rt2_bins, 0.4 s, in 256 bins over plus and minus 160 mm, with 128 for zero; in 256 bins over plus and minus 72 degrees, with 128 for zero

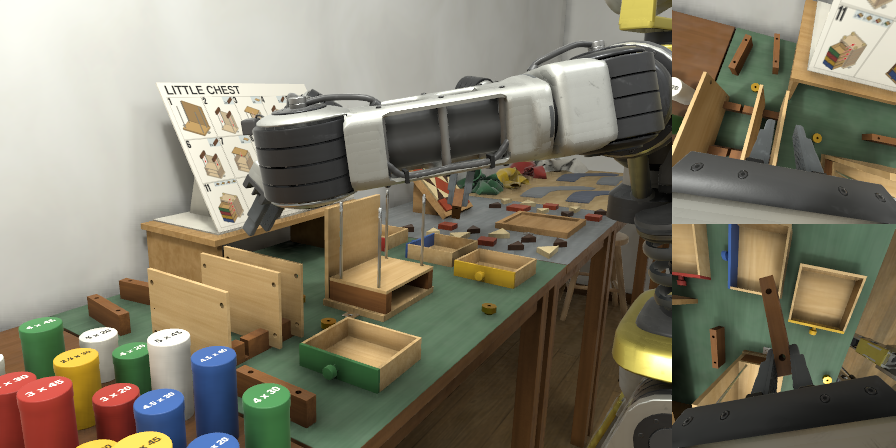R 396 -201 168, 12 -1 -99, -92 -38 -11, 17. L 541 215 175, 57 1 -82, 1 -100 0, 26. Base. Camera -81 825 383, 59 -77 -23, -79 -61 0

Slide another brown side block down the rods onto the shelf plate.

0 134 174 159 110 114 190 255 128 128 128 128 128 128 194 128 128 128
